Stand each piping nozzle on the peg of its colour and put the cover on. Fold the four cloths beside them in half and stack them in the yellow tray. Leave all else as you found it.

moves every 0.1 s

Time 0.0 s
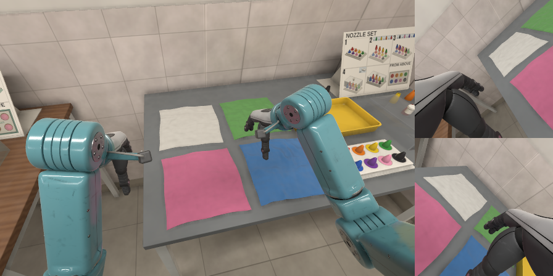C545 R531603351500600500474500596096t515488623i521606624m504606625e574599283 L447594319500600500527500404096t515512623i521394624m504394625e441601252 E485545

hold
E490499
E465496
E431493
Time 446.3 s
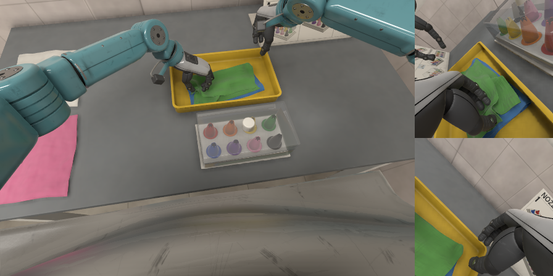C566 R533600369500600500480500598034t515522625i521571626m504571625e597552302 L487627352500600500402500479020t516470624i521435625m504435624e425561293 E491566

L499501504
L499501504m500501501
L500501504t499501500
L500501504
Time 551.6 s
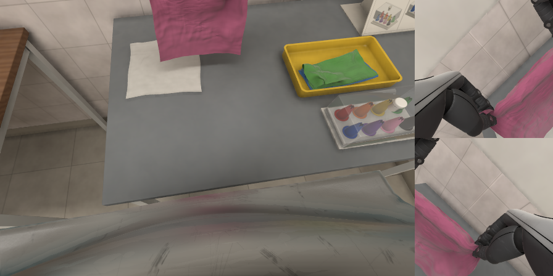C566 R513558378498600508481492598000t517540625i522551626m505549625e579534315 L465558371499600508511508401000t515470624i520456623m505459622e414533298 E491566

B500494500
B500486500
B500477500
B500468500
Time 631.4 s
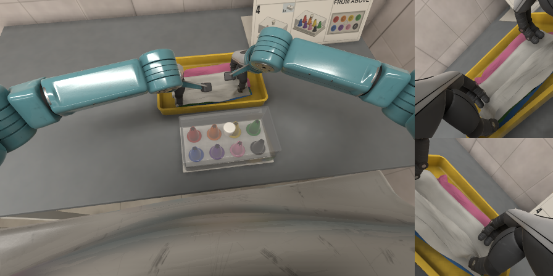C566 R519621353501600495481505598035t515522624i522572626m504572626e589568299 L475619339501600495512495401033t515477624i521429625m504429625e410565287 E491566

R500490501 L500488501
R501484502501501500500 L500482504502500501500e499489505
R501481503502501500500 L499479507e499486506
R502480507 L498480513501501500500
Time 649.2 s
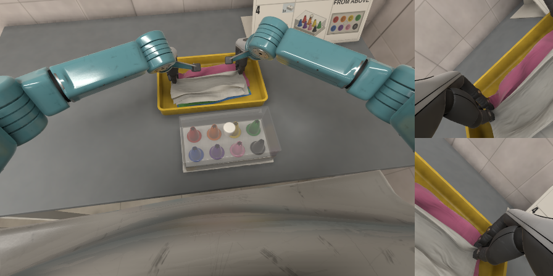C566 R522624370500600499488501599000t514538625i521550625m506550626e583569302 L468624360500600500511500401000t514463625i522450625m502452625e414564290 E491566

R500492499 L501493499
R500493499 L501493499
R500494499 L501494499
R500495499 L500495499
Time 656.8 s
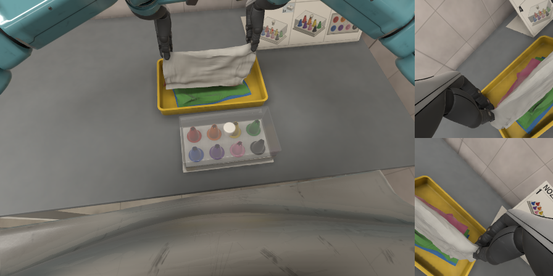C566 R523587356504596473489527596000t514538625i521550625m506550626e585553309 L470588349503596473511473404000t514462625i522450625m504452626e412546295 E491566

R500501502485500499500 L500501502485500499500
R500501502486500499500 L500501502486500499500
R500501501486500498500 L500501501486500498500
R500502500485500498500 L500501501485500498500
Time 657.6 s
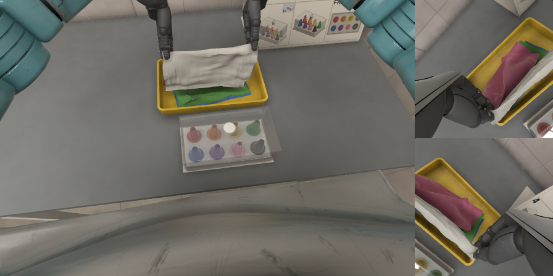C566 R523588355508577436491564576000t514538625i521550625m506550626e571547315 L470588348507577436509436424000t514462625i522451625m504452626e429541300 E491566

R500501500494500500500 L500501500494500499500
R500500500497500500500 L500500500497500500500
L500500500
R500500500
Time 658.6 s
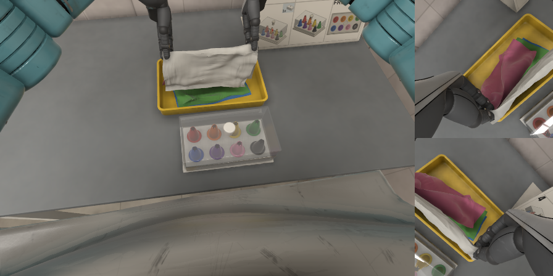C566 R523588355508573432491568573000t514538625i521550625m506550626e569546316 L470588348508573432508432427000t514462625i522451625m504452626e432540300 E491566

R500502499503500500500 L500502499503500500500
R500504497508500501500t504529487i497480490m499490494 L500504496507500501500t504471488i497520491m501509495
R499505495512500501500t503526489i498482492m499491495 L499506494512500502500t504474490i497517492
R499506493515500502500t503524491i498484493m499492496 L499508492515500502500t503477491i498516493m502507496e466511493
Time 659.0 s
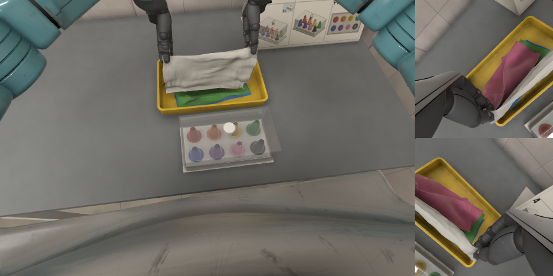C566 R523589354507580440491560579000t514538625i522550625m505550626e574548314 L470590347506580440509439421000t514462625i522451625m502452626e425544299 E491566

R500507492516500502500t503522492i498485494 L499509491516500501500t503478492i498514494
R500508493516500502500t503521492i499486494m500493496 L500509491516500501500t503479492
R500508494516500502500t504520492i500487494 L500509493516500502500t504480493i501514494m500507496
R500509494516500502500t505519493m501494496 L500510493515500502500t505480493i503513495
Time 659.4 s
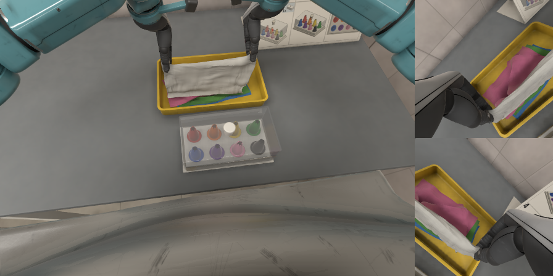C566 R523593352505593464489536593000t512537625i517550625m503550626e584552310 L470595344504593463511463408000t511463625i517451625m504451626e413548295 E491566

R500511495516500502500i503487495 L500512494515500502500
R500512497516500502500t505519494m501494497 L500513496515500501500t505481494m501507497
R500513500515500502500 L500514498514500501500i498510496
R500513502512500502500t503518494i497490496 L500514500513500502500
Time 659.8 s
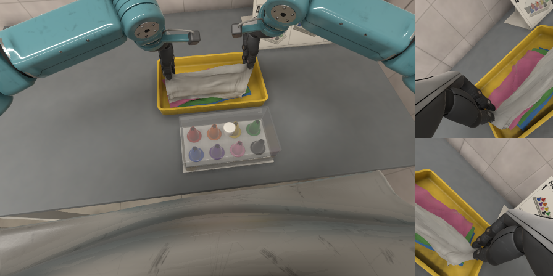C566 R523599352502599486488514598000t514538625i525547625m503549626e591556304 L470600343502599484511484402000t514463625i523453625m504452626e407553292 E491566

R500513505509500501500 L500513503510500501500
R499512507507500501500e503504496 L499513506507500501500
R499512508506500501500 L499513508506500501500i497509496
R500512509506500501500 L499512508506500501500
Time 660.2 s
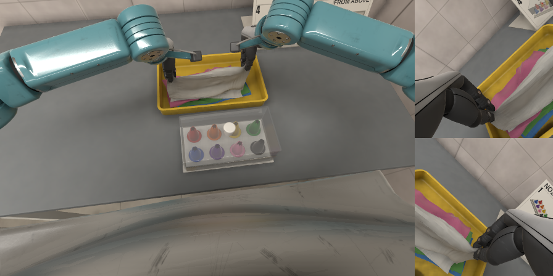C566 R522603355501600496488504599000t513538625i523548625m503549626e592559302 L469605346500600494512494401000t513463625i523453625m504452626e407557290 E491566

R500511510 L499511509505500500500
R499510511502500500500 L498510510
R498509512 L498509511
R499509512 L498509512
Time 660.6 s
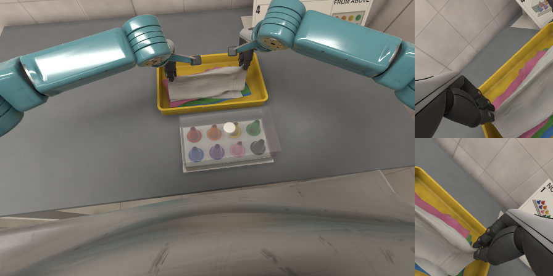C566 R522608360500600499488501599000t513538625i523548625m503549626e591561302 L469610351500600499512499401000t513463625i522453624m504452626e408559289 E491566

R499508512 L498508513
R499508512 L498508513
R499508513 L498507513
R499507513 L498507513
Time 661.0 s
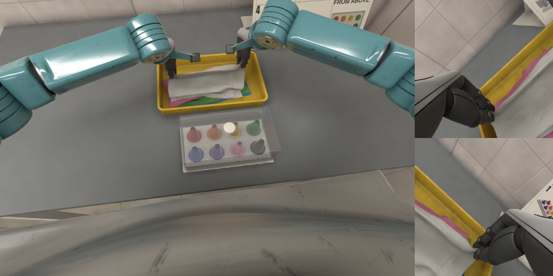C566 R521612365500600499488501599000t513538625i523548625m503549626e588562303 L468613357500600498512499401000t513463625i522453624m504452626e410559290 E491566

R499507513 L498506513e506497503
R499506513 L498506513
R499505512 L498504512
R499504511 L499504510
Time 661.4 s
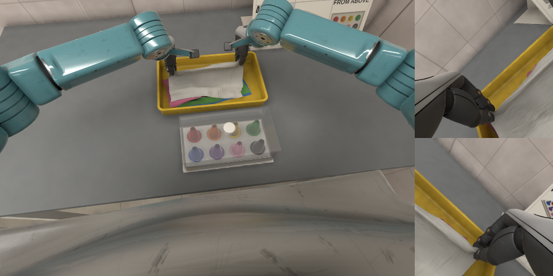C566 R521615371500600499488501599000t513538625i523548625m503549626e584563305 L467616362500600498512498401000t513463625i522453624m504452626e413559291 E491566

R499503508 L499503508
R500502505 L499502506
R500501503
L500500501
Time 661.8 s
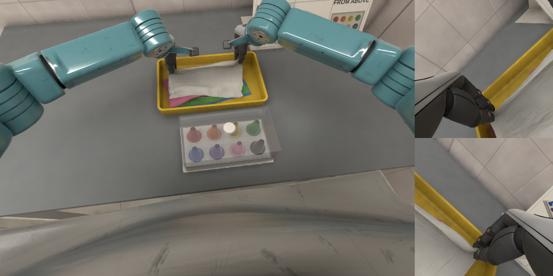C566 R520615373500600499488501599000t513538625i523548625m503549626e583563305 L467617364500600499512499401000t513463625i522453624m504452626e415559292 E491566

hold
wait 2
Li500497501
hold
Lt503482494i500497501
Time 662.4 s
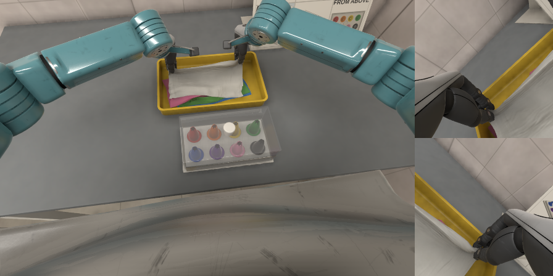C566 R520615373500600499488501599000t513538625i523548625m503549626e583563305 L467617364500600499512499401000t514462625i523450625m504452626e415559292 E491566

Li500497501
Li499497501
Li499497501
Li499497501
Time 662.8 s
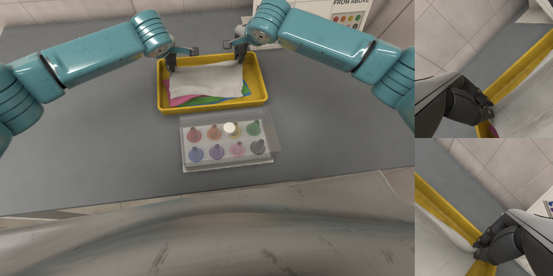C566 R520615373500600499488501599000t513538625i523548625m503549626e583563305 L467617364500600499512499401000t516458624i522444627m504451626e415559292 E491566

Li499497501
Li499497501
Li499497500
Li499497501
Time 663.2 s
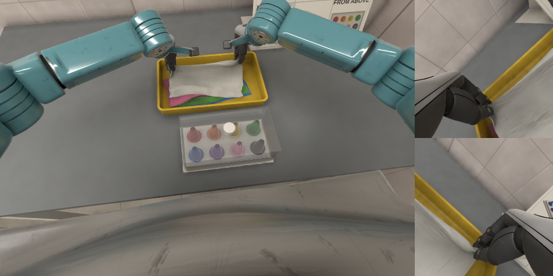C566 R520615373500600499488501599000t513538625i523548625m503549626e583563305 L467617364500600499512499401000t517455623i521440628m504451626e415559292 E491566

hold
Li499497501
Li499497500
Li500497501
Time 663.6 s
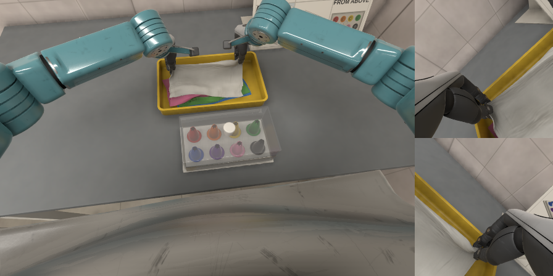C566 R520615373500600499488501599000t513538625i523548625m503549626e583563305 L467617364500600499512499401000t518452622i520436629m504452626e415559292 E491566

hold
Li500497501
Li500497500
Li500497500
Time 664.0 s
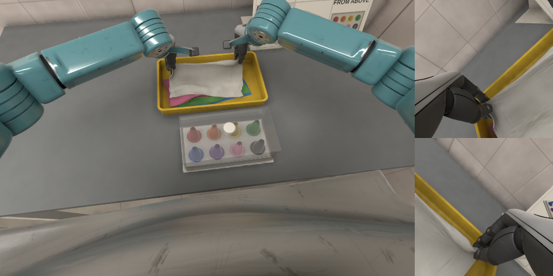C566 R520615373500600499488501599000t513538625i523548625m503549626e583563305 L467617364500600499512499401000t519450622i520433629m504453626e415559292 E491566

Li500497500
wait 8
R500498500 L500497500
R500495500 L500495500
R500491500 L499492499
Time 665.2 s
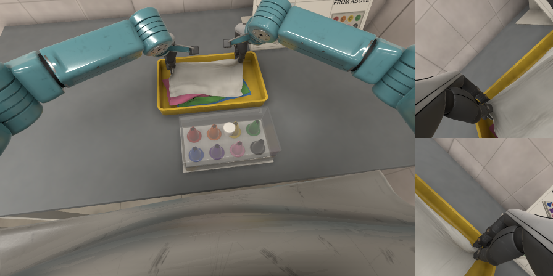C566 R520614373500600499488501599000t513538625i523548625m503549626e583563306 L467615364500600499512499401000t519450622i520432629m504453626e415559292 E491566

R500489499 L499490499
R501489499 L500488500
R501489499 L500488500
R500490500 L500490499
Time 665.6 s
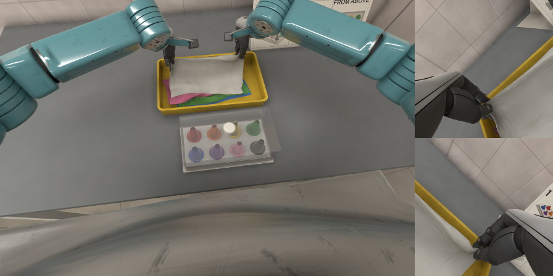C566 R520609372500600500488500599000t513538625i523548625m503549626e584561306 L467610364500600499512499401000t519450622i520432629m504453626e414557292 E491566

R500492500 L500492499
R500494500e502494502 L500494500
R500495500 L500495500
hold
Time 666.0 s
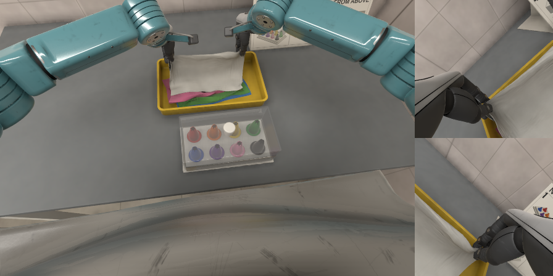C566 R520607372500600500488500599000t513538625i523548625m503549626e584559307 L467608364500600499512499401000t519450622i520432629m504453626e413556293 E491566

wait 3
Li502497500
Li502502500
hold
hold
Li500502500
Li500503500
hold
hold
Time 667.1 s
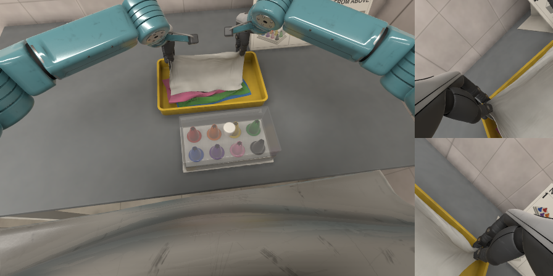C566 R520607372500600499488501599000t513538625i523548625m503549626e584559307 L467608364500600499512499401000t519450622i522435629m504453626e413556293 E491566

Li500501500
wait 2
R501496496 L501496497
R502492492 L501491493
R503487488 L502486489
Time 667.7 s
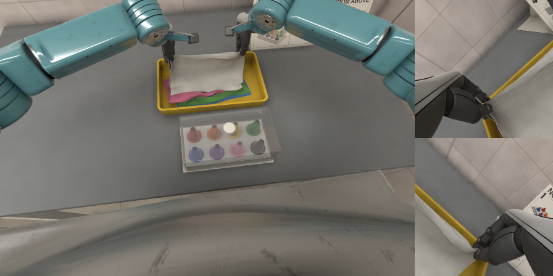C566 R520606371500600500488500599000t513538625i523548625m503549626e585559306 L468607363500600499512499401000t519450622i522434629m504453626e412555292 E491566

R503484486 L503484487
R504483486 L504483487e494491501
R505483486 L505482488501500501500
R506481488501500500500 L506481489502500501500
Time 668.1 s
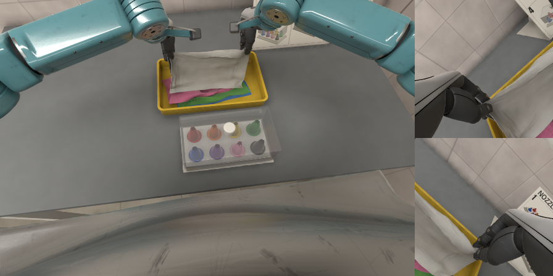C566 R522598365500600500488500599000t513538625i523548625m503549626e590557305 L469599357500600500512500401000t519450622i522434629m504453626e410552293 E491566

R507480490503500500500 L507481490502500500500
R508480492503500500500 L508480493503500500500
R509480494503500500500 L509479495504500501500
R510480496504500501500 L510479496504500501500
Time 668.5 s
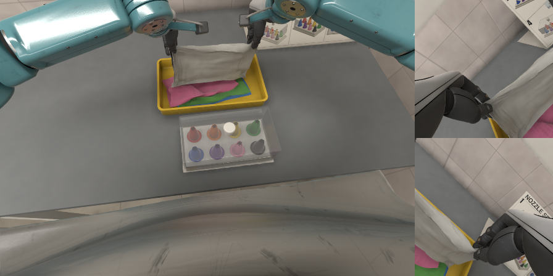C566 R526589361500600504488496599000t513538625i523548625m503549626e594554303 L473590354499600505512505401000t519450622i522434629m504453626e410549294 E491566

R511480497504500501500 L511480497504500500500
R511480499504500500500 L511481499504500500500
R511481500505500500500 L511481500505500501500e507489505
R512482501505500501500 L512481501505500501500
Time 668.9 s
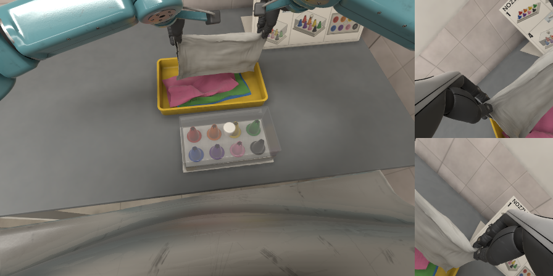C566 R530581361499599511489489599000t513538625i523548625m503549626e599551301 L477582353498599511512511401000t519450622i522434629m504453626e413546296 E491566

R513481502506500501500e513489493 L513481503505500501500
R513481503506500500500 L513482504506500501500
R513482504505500500500 L513482504506500501500
R513482504505500501500 L513483503506500500500
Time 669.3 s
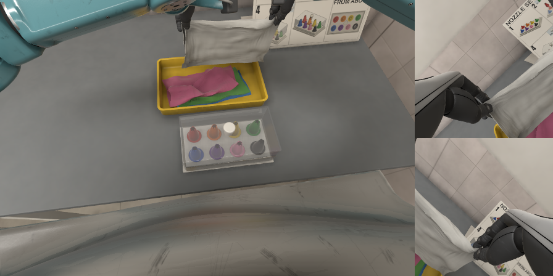C566 R536573362498598520489480597000t513538625i523547625m503549626e604547298 L483574355497598519511520403000t519450622i522434629m504453626e418542298 E491566

R513482504506500501500 L513482504506500500500
R512484504505500501500 L512484503505500501500
R510486503504500500500 L510486503504500501500
R508490502503500500500 L507490502503500500500
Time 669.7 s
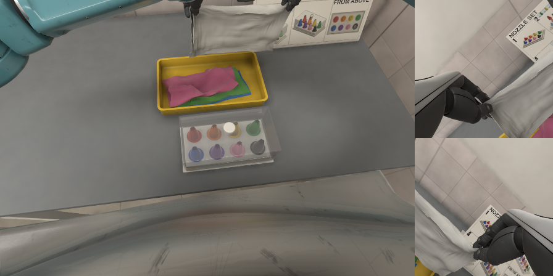C566 R541566364497596527489473596000t513538625i523547625m503549626e608544295 L488567357496596527511527404000t519450622i522434629m504453626e423539299 E491566

R506493502503500500500 L505493502502500500500
R503496501 L503496501
hold
hold
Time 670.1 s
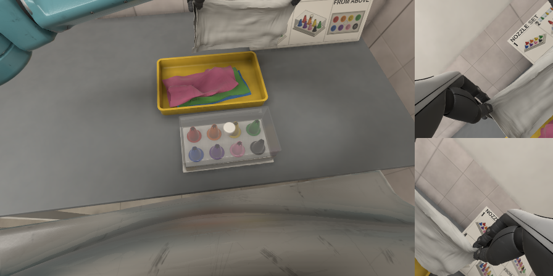C566 R542564365497596529489471595000t513538625i523547625m503549626e609543294 L489565357496596528511529405000t519450622i522434629m504453626e424538299 E491566

hold
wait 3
R492501500500499500500 L491501498
R482503500499498500500 L482503497500499500500e483500497
R472504499499498500500 L473504495499497499500e476500495
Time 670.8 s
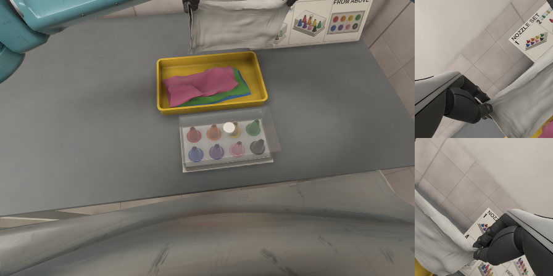C566 R538564365497596528488471595000t513538625i523547625m503549626e607544296 L486565357496596528512529405000t519450622i522434629m504453626e420538299 E491566

R466505499498497500500 L467505494498497499500
R464505499498497500500 L465505493498497500500
R463505499498497499500 L464505493498497500500
R463505498499497499500e472502518 L465505494498497500500
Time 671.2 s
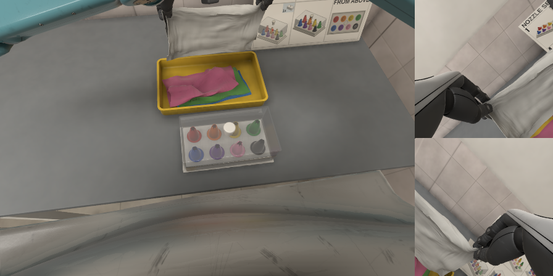C566 R524566364496597525484474595000t513538625i523547625m503549626e596547304 L471567353496596526516526405000t519450622i522434629m504453626e408540295 E491566

R463505498499497500500 L465505494498497500500
R463505499499497500500 L465506493498497500500
R463505499498497500500 L465506493498496500500e471501484
R463505499498496500500 L464505493498496500500
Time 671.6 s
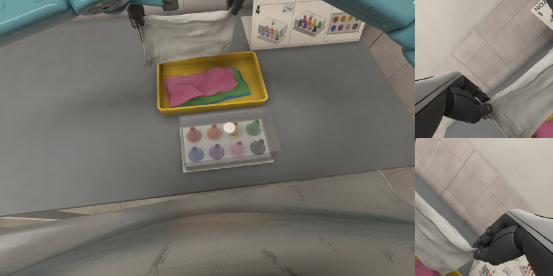C566 R508569363495597523479476595000t513538625i523547625m503549626e584548311 L456570350495597523521524405000t519450622i522434629m504453626e396541289 E491566

R464505498499496500500 L465504493498497500500
R464505498499497500500 L465505493498497500500
R463505499498497500500e469499509 L465506494498497499500
R463507499498497500500e469498507 L465507494498497500500
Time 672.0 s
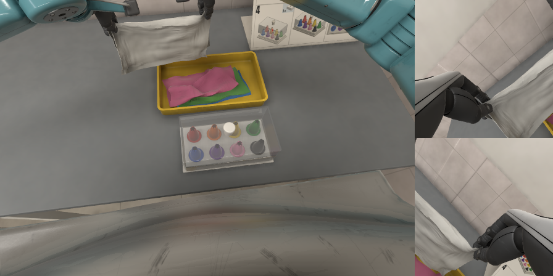C566 R492571363495598520475479594000t513538625i523547625m503549626e570549315 L441572347494598520525521406000t519450622i522434629m504453626e385542280 E491566

R464507499499497500500 L465507494498497500500
R464508498499497500500 L465508494498497500500
R464510498499497500500 L465509494499497500500
R465511499499497500500 L466510494499497499500e480498475
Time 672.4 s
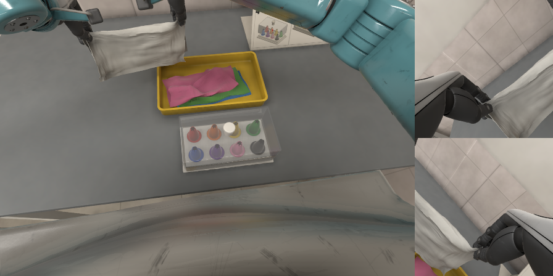C566 R476575362494598518470481594000t513538625i523547625m503549626e557550317 L426576345494598518529519406000t519450622i522434629m504453626e377543271 E491566

R465511499 L466511494499497499500
R465511498500498500500 L466512494
R465512498499497500500 L466513494499498500500
R465512498499497500500e469497496 L466513494499497500500
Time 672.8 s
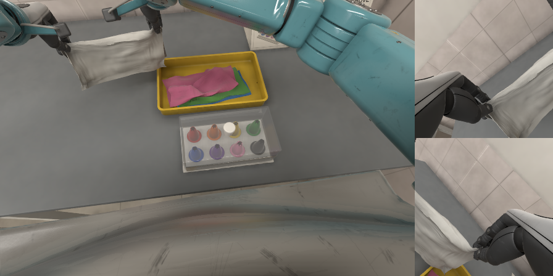C566 R461580361494598516467483593000t513538625i523547625m503549626e543551315 L411581342494599516533517407000t519450622i522434629m504453626e370542260 E491566

R465513498500498500500e469496494 L466512495499497500500
R465512498500498500500e469491494 L466512494499498500500
R465513498499497500500e469486494 L466513494499498500500
R466512499499497500500e467482493 L467513494499498500500
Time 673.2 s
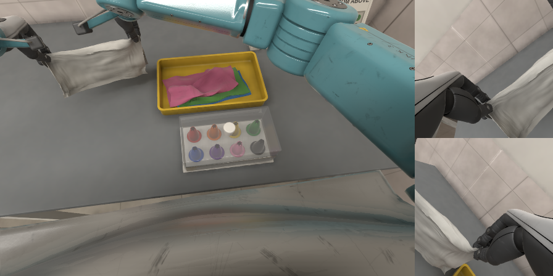C566 R446585360494599515464484592000t513538625i523547625m503549626e529547313 L397586340493599514536516408000t519450622i522434629m504453626e365542250 E491566

R467512499e464485489 L468512495500497499500
R469510499500498500500e465492485 L470511495
R473509499500498500500 L473510495499498500500
R480507499 L480507497
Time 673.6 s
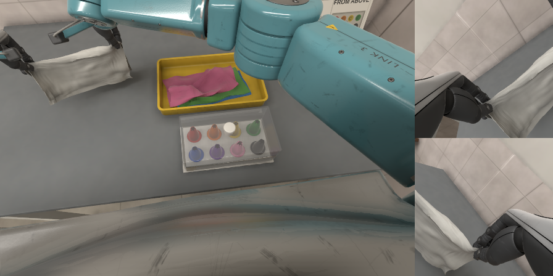C566 R434589360495599514461485591000t513538625i523547625m503549626e515543307 L385590338494599514539515409000t519450622i522434629m504453626e363541243 E491566

R486505499499499500500 L486505498
R493503500 L493502499500499500500
hold
L500500500
